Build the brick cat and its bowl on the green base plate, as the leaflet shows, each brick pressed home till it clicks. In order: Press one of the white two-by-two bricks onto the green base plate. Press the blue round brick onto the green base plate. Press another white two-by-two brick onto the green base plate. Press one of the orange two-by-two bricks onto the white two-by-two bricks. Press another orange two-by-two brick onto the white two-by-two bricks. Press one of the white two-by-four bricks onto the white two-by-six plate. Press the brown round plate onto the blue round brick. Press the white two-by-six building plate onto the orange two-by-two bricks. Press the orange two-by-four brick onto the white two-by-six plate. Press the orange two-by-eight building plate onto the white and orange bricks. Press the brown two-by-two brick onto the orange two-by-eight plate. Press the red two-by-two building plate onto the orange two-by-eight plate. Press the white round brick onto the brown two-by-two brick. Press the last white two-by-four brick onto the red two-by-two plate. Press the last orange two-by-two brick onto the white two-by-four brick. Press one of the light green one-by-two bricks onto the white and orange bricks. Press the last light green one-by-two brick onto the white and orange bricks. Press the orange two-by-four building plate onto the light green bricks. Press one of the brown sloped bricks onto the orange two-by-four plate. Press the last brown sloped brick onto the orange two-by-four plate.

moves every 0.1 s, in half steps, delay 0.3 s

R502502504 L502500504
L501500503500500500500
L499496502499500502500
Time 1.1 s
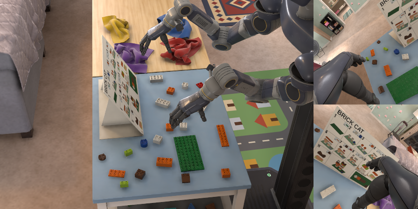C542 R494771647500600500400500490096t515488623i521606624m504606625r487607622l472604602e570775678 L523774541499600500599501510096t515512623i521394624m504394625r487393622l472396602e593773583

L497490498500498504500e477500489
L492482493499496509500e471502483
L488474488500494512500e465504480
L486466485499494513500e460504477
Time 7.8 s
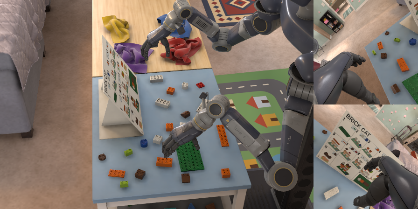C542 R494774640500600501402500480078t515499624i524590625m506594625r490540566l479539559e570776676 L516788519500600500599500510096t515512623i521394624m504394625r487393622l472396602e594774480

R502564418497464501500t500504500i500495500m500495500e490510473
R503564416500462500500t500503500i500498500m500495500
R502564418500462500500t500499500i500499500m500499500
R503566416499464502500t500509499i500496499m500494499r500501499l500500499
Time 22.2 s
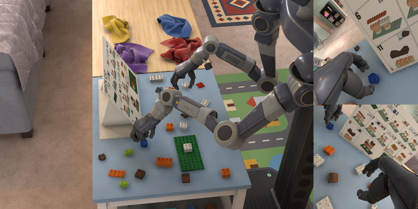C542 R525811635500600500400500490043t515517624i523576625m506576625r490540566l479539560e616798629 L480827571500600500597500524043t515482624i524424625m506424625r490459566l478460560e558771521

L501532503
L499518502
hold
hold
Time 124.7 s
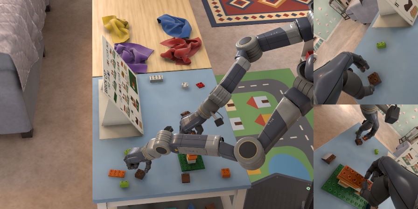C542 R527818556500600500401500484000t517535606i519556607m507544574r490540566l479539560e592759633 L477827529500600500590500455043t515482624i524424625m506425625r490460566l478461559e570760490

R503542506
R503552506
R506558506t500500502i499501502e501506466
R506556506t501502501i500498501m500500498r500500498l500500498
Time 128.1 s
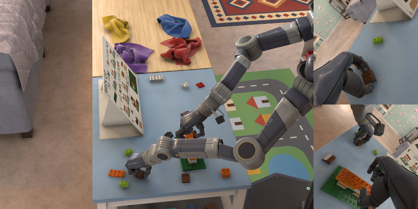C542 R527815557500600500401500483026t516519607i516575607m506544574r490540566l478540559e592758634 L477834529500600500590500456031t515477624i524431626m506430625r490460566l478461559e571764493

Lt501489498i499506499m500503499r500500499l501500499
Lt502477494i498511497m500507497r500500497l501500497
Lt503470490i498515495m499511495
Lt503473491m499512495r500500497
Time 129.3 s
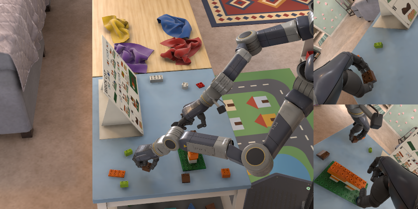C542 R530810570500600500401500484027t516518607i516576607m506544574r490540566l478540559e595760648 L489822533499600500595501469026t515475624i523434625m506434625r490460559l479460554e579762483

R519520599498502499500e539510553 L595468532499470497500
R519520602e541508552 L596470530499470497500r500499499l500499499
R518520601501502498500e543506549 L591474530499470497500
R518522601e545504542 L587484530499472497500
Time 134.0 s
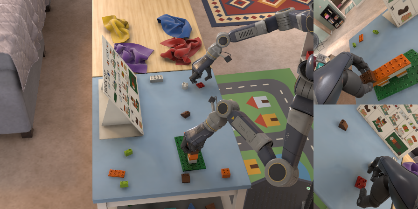C542 R548835671500600500410500456027t516518607i516576607m506544574r490540566l478540559e643761692 L530816544499600500599501517026t514475624i523435625m506434624r490457556l478458551e597778484

R497520505
R498516503
hold
Ri500500501
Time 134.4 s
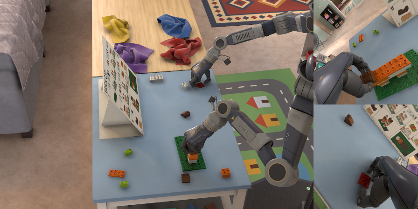C542 R548840671501600500412501453027t516518607i516576607m506544574r490540566l478540559e641763690 L530816544499600500599501517026t514475624i523435625m506434624r490457556l478458551e597778484

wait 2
Rt500505500i500495501 Lt501485496i499507498m500506498
Lt501500500i500501500m500501500
Lt500501500i500498500m500499500
Ri500495500 Lt500502500i500497500m500497500
Ri500495500 Lt500503500i500496500m500496500
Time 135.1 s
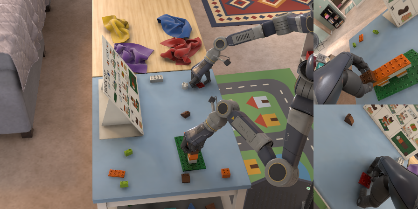C542 R547841671500600500412500453026t516519607i516575607m506544574r490540566l478540559e641764689 L530816544499600500599501517026t514475624i523435625m507434624r490457556l478458551e597778484

Rt500498500 Lt500506500i500492500m500492500r500501502l500501501
Rt500496500i501496501 Lr500500504l501502505
Rt500501500i500498500 Lt501502500i500495500m500495501r500501504l500501503
Rt501507498i501495498m501500497r500500498l501500498 Lr501503504l501502505
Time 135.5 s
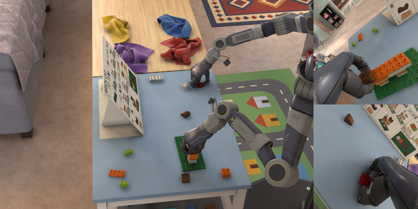C542 R547841671500600500412500453018t516523606i517568607m506544574r490540566l478540559e641764689 L530818544500600500599500517034t514479624i523431625m507430624r490457556l478458551e598778484

Rt501512497i501492496r500500497 Lr500502504l501501504
R499498502m500500497l501500497 L498500503r500501504
R498480496t501510497i502490496m500500497r500500497 L498494503r500499503
R492464474500502500500m500500497r500500497l500500498 L498492503r500500502l500500501
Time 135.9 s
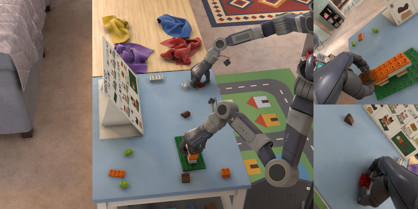C542 R547841671500600500412500453016t517524606i518566607m506544573r490540565l479540559e641764690 L530817544500600500599500517043t515482624i523425625m507424625r490459561l478460556e598778484

R486460441500506500500m500500497l500500498e478460517 L499496502r500500502
R482466420498508499500m500500497r500500497l500500498e462458513 L499498502l500500501
R481476410498508499500e452466502 L498498503
R480482407500508500500m500500497r500501497l500501498e447478492 L499486502
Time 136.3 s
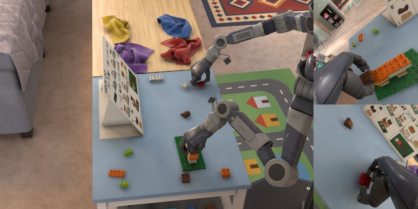C542 R546835666500600500411501454016t518525607i518567607m506544569r490540561l479540556e641759692 L530816544500600500599500517043t515482624i523425625m507424625r490459565l479461559e597778484

R480484407499510502500e443490483 L499466495500502500500
R480484407497510501500m500500497l500501498 L496450475500504500500
R480484407498510499500m500501498r499501498l500501498 L493440445500508500500
R480484407500510500500 L492440423500512500500
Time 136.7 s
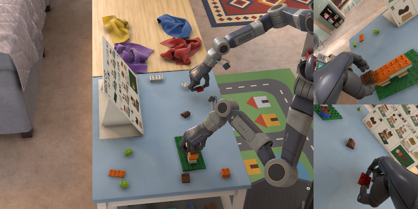C542 R543828645500600500408501460016t518525607i518567607m506544565r490541558l479540553e632755691 L530813543500600500599500517043t515482624i523425625m507424625r490459566l479461560e596776483

R480484407500510500500e434514450 L490446413500512500500e556450436
R481484406498510499500t499509496r500502499e428508444 L490452413499512497500
R480484407500508500500e428506437 L491454421499512497500
R480484407500508500500e430506429 L492462435500510500500
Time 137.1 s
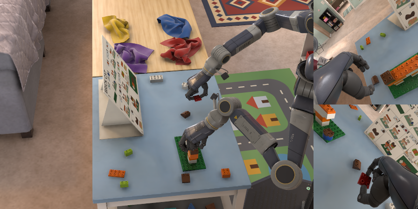C542 R539825627500600500406500466016t518525607i518567607m506545563r490542556l478541551e624758686 L529801532499600500599501511043t515482624i523425625m507424625r490459566l479461560e600771476

R482484408500510500500e429500424 L494476455500506500500
R482484408500510500500e430496417 L496488475
R480484407499508502500e434494411 L497496494
R481484406499508502500e437488405
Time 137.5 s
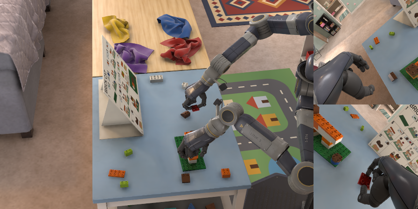C542 R534820602501600500404501473016t517525607i518567608m506545563r490543555l478542551e608760671 L527790512500600500600500502043t515482624i523425625m507424625r490459566l479461560e611760465

R480484407500510500500e441482398
R482490411500508500500e450482395
R486502418500508500500e461484396 L500502504500502500500
R489514440
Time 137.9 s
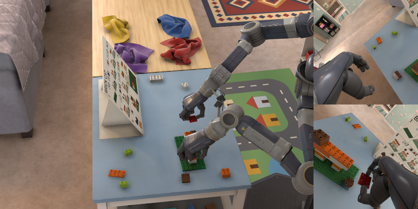C542 R530815581500600500402500480016t517525607i518567608m506545563r490543555l478542551e596758654 L527789510500600500600500502043t515482624i523425625m507424625r490459566l479461560e611759464

R494522471499502502500
R497522494
R498514503
hold
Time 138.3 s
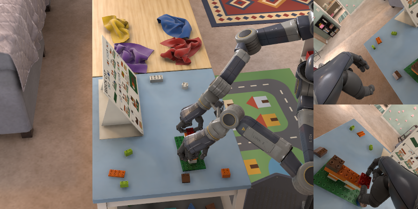C542 R527815565501600501401501485016t517525607i518567608m506545563r490543555l478542551e592757641 L527789510500600500600500501043t515482624i523425625m507424625r490459566l479461560e611759464

hold
hold
hold
R500508507498506499500
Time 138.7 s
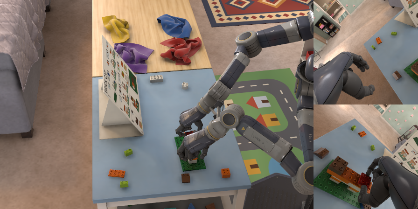C542 R527818564500600500401500485016t517525607i518567608m506545563r490543555l478542551e592758640 L527789510500600500600500501043t515482624i523425625m507424625r490459566l479461560e611759464

R501514510498510499500
R502516508500508500500
R501514505
hold
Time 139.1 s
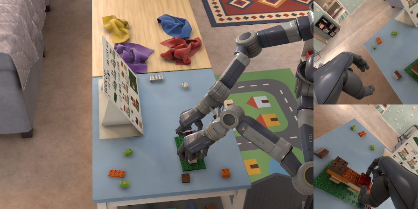C542 R527818564500600500401500487016t517525607i518567608m506545563r490543555l478542551e592758640 L527789510500600500600500501043t515482624i523425625m507424625r490459566l479461560e611759464

R500506504
hold
hold
R500504504t500505498i500495498
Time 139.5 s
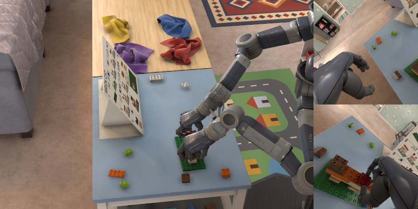C542 R527820565500600500400500491016t516525607i518567608m506545563r490543555l478542551e593759639 L527789510500600500600500501043t515482624i523425625m507424625r490459566l479461560e611759464

R500502504t500500501i500499500
R500500504t500498500i500501500
R500496504t500496500i500503500
R500486504t500496500i500504500
R498476503t500498500i500504500m500500501r500499501l500500501
R499484502i499503500m500499505r500498504l500499504
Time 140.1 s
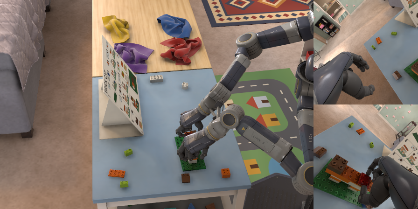C542 R527820565500600500400500491018t516524607i518568608m506545563r490543555l478542551e593759639 L527789510500600500600500501043t515482624i523425625m507424625r490459566l479461560e611759464

Rt500500499m500498507l500499503
Rm500499507r500498506l501498505
R500502504m500500506r500500504l500500503
Rt500504500i500496500m500501505r500499506l501499505
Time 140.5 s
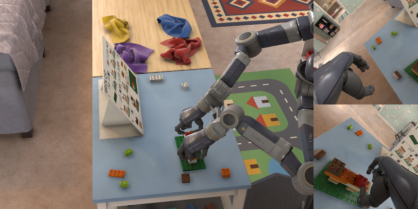C542 R527816565500600500400500491022t516521607i517572608m506544566r490542558l478541553e592758640 L527789510500600500600500501043t515482624i523425625m507424625r490459566l479461560e611759464

Rt501512500i501488500
Ri501488500m500500501
Ri501489500
Rt501504500i501495500
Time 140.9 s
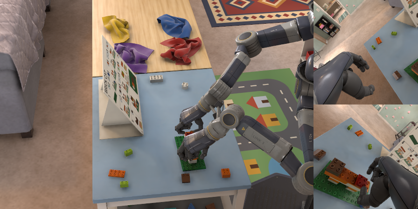C542 R527816565500600500400500491019t516523606i517571608m506544574r490540564l478540558e592758640 L527789510500600500600500501043t515482624i523425625m507424625r490459566l479461560e611759464

Rt500503500
Rt500498500i501498499
Rt500498499i501495498m500500499r500500499l500500499
Rt500501500i500499500m500500501r500501500l501500500
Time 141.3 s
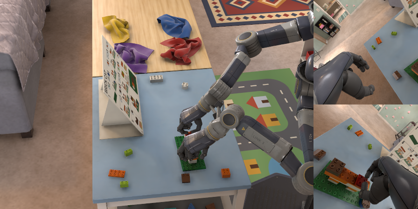C542 R527816565500600500400500491002t518534607i518559608m506543574r490540566l479539560e592758640 L527789510500600500600500501043t515482624i523425625m507424625r490459566l479461560e611759464

Rt500504499i500497499m500500499r500500499l500500499
R501504503t500502500i499502501m500500501r500500501l500500501
R501514503t500501499i500499499m499500500l499500500
R502524504500498500500t500501501i500502501m500500501l500500501
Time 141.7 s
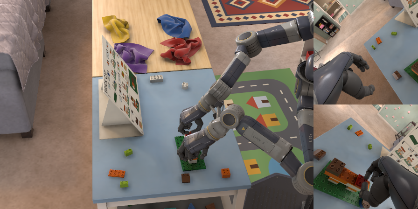C542 R527816565500600500400500491000t518534606i519556607m506543574r490540565l479539559e592758640 L527789510500600500600500501043t515482624i523425625m507424625r490459566l479461560e611759464

R501528505i500502501e495498474
R501528505l501500500
R500530504 L498504503
R501534505
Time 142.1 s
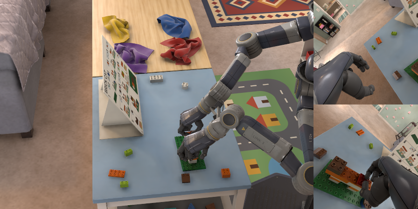C542 R527818565499600500401499490000t518536605i519556607m506543574r490540566l478539560e593759640 L527789510500600500600500501043t515482624i523425625m507424625r490459566l479461560e611759464

R501534505i499504503
R501532505t500499502i499502502 L494504503498500499500
R501520505t501501501i500500501m500500498r500500498l500500499
R501506505t501503500i500498501m500500497r500500497l500500497 L495504504
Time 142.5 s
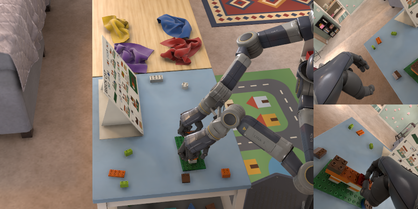C542 R527820565498600499401498490000t517538604i519555605m506543574r490540566l479539560e593759640 L527788510500600500600500501043t515482624i523425625m507424625r490459566l479461560e611759464

R501492505t501504499i500497500m500500497l501500497
R502476504501500498500m500500497r500500497
R502464504t499496503i499504503m500500502r500500502l500500502
R501468505i499504503r500500502l500500502
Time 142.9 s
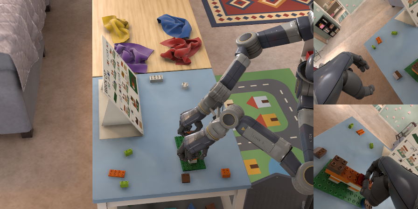C542 R527819565500600500401500490000t518539604i519554605m507543572r490540564l479539558e593759639 L527789510500600500600500501043t515482624i523425625m507424625r490459566l479461560e611759464

R498482503i499504502
R498496503r500500501l500500501
hold
hold
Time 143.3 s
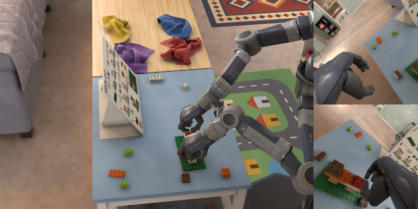C542 R527812565500600500401500490000t517537606i518557608m507543573r490540565l479539559e592757641 L527789510500600500600500501043t515482624i523425625m507424625r490459566l479461560e611759464

R500484504t500496500i499504500e488480481
R500466504t500489501i499512500e484472484
R500462504t499484501i498517500
R501470503
R501484503t499491501
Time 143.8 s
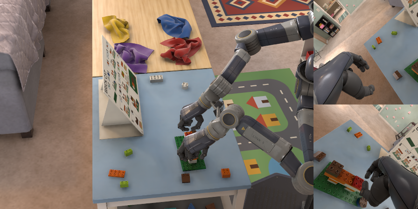C542 R527810565500600500401500490001t517535607i518558608m507543574r490540566l479539559e591755641 L527789510500600500600500501043t515482624i523425625m507424625r490459566l479461560e611759464

Rt500496499
R498502503
hold
Ri500501500
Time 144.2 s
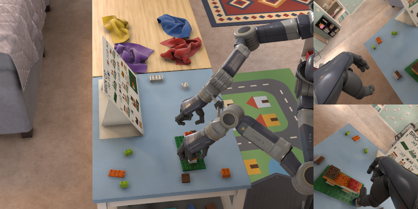C542 R527803565500600500401500490025t516520608i516575608m507543574r490540566l479539559e590752642 L527789510500600500600500501043t515482624i523425625m507424625r490459566l479461560e611759464

Rt500498504i500504506m499500505
Rt501491512i501513514m499502521
Rt500481517i503523516m498523543
Rt499475512i506523510m500555545
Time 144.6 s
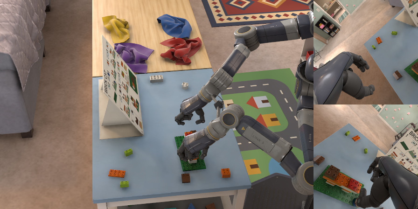C542 R527803565500600500401500490027t517518607i516576608m507543574r490540566l479539559e590752642 L527789510500600500600500501043t515482624i523425625m507424625r490459566l479461560e611759464

Rt501479504i506515502m501554528
Rt499490500i505506500m502537509
Rt499495499m501518500
hold
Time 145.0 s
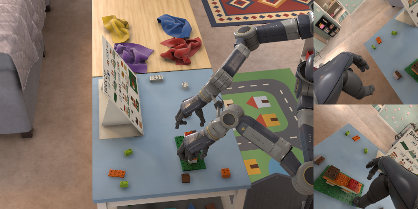C542 R527803565500600500401500490080t516495624i520602625m505578624r490540566l479539559e590752642 L527789510500600500600500501043t515482624i523425625m507424625r490459566l479461560e611759464

hold
R501498522500502500500t499509501i500492500m500491499 L512494500500496500500
R502496545500504500500t499512501i500488500m500488499 L527488493500492500500
R502504573500506500500t500513501i500488500m500489500 L550490485500488500500
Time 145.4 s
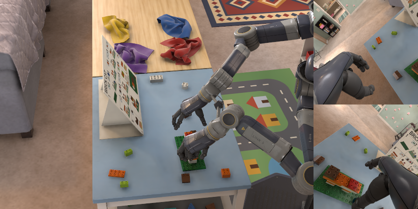C542 R527803565500600500401500490096t516488623i524604625m506606626r490540566l479539559e590752642 L527789510500600500600500501043t515482624i523425625m507424625r490459566l479461560e611759464

R501514589500508500500t500512500i500489500m500488500e515504541 L564494482500486500500e578526509
R500514572500508500500t500513500i500487500m500488500e509500528 L544494489499490502500e554582555
R500510544t500513500i500488500m500488500e501498505 L522500494497494501500e520630604
R499510530500502500500t500511500i500494500m500489500 L519510495500494496500e510610606
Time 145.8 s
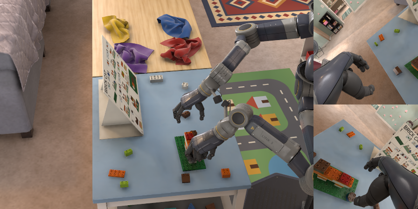C542 R528803576500600500400500494077t515501624i524592625m506594625r490540566l479539559e592753649 L535786506499600500600501508043t515482624i523425625m507424625r490459566l479461560e617760464

R499510530498502499500t500504500m500498500 L521512496500494496500e513558565
R499508530498504499500i500497500m500498500 L518506497499496497500e515526534
R500508528i500499500m500499500 L515504497498496499500e513524533
R499508530501502498500t500507499i500496499m500494499r500501499l500500499 L514504496498496499500e509528544
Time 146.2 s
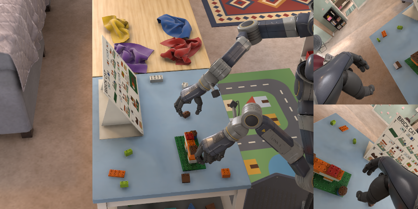C542 R528805585500600500400500497049t515515624i524579625m506579625r490540566l479539559e596754657 L542786504499600501599501514043t515482624i523425625m507424625r490459566l479461560e623781481

R500512551501504498500t500503500i500498500m500497500r500500501l500500501 L513508498e506534557
R501518582500508500500t500506500i500496500m500498500r499500500l501500500 L513514501500496500500e506536569
R500522599500510500500t501511498i499493499m500495499r500500497l500501498 L511514502e505526554
R501522602500510500500t500499500i500501500m500500501r500501500l501500500 L505508503e504508521
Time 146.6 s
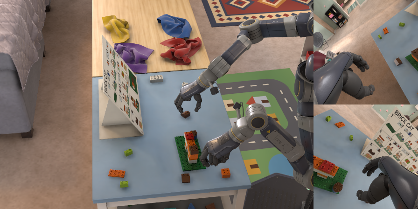C542 R528806594501600500400501500042t515519624i524576625m506576625r490540565l479539559e600756663 L546787502500600500599500517043t515482624i523425625m507424625r490459566l479461560e625790494

R501522602500510500500m500501500r500500501l500500501 Le501498498
R501522602500510500500
R502524600500510500500i500501500m500501500e531502527
R501524602500510500500e527496525
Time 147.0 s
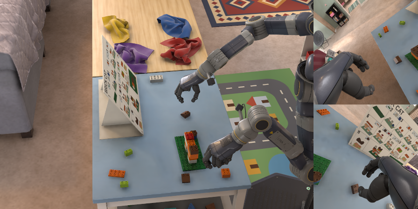C542 R528810616500600500400500508039t515521624i523575625m506575625r490540565l479539559e610758674 L548789502499600500598501518043t515482624i523425625m507424625r490459566l479461560e626794502

R500522604500510500500e526498522
R501522602500510500500e526500520
R500524599500510500500e523498516
R499526601500510500500e518496513
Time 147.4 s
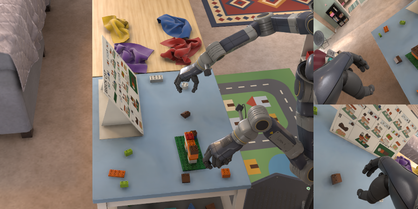C542 R528814635500600500401500514042t515518624i524576625m506576625r490540566l479539560e617759681 L548789502499600500598501519043t515482624i523425625m507424625r490459566l479461560e626794502

R500530595500510500500
R500536583500508500500
R501538558500506500500
R499536530
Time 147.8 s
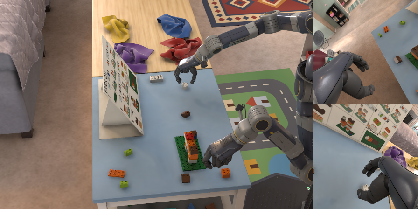C542 R528820660500600500403500523042t515518624i523576625m506576625r490540566l479539560e627760687 L547789502499600500598501519043t515482624i523425625m507424625r490459566l479461560e626794503

R498526511
hold
hold
R498504503
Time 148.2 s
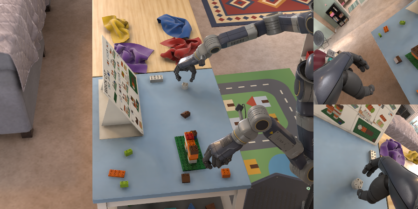C542 R529826667500600500403500526042t515518624i523576625m506576625r490540566l479539560e629762686 L547789502499600500598501518043t515482624i523425625m507424625r490459566l479461560e626794502

hold
R498508503
R498522503
R498538503e485504489
R498540503501502498500
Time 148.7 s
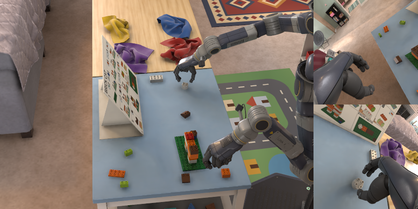C542 R528827667500600500403500525042t515518624i523576625m506576625r490540566l479539560e629762686 L547789502499600500598501519043t515482624i523425625m507424625r490459566l479461560e626794502

R499534502
R499520502
hold
hold
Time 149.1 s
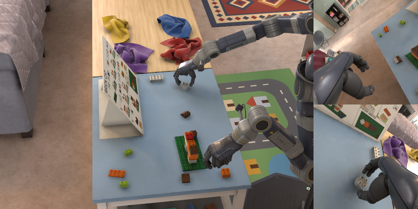C542 R528833667500600500403500526042t515518624i523576625m506576625r490540566l479539560e628763684 L547789502499600500598501519043t515482624i523425625m507424625r490459566l479461560e626794503

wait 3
R497506501
hold
hold
Rt500501500m500499500
Rt500505500i500496500m500495500
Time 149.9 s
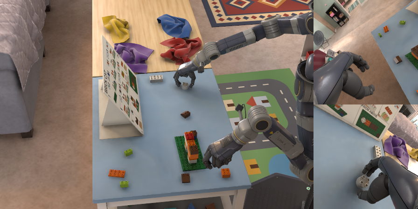C542 R528835667500600501404500526042t515518624i523576625m506576625r490540566l479539560e627765683 L547789502499600500598501519043t515482624i523425625m507424625r490459566l479461560e626794503

hold
Rt500504500i500496500m500495500
Rt500504500i500496500m500495500
Ri500496500m500495500
Rt500503500i500496500m500495500
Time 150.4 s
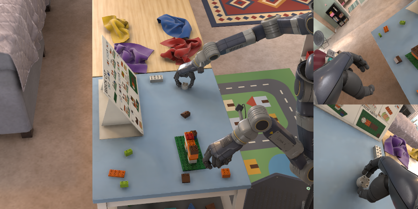C542 R528835667500600501404500526034t515523624i523572625m506571625r490540566l479539560e627765683 L547789502499600500598501519043t515482624i523425625m507424625r490459566l479461560e626794503

Rt500499500i500496500m500499500
R498504503i500496500
Ri500496500
Rt501509499i500499500m500496499r500500499l500500499
